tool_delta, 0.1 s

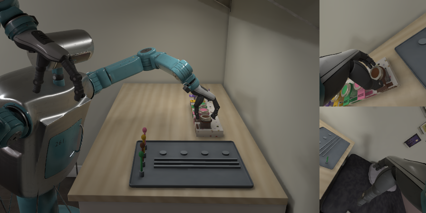R -232 206 643, 0 100 0, 94 0 -34, 96, tips 15 -12 123, 21 106 124, 4 106 125. L 193 483 1159, 0 100 0, -98 0 -18, 52, tips 15 -13 124, 23 -80 125, 7 -80 125. Base. Camera 566, 0 36 93, 100 0 0

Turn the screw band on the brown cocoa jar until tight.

R500500500 L500499500500500444499t500500500i500500500m500500500 B500500500
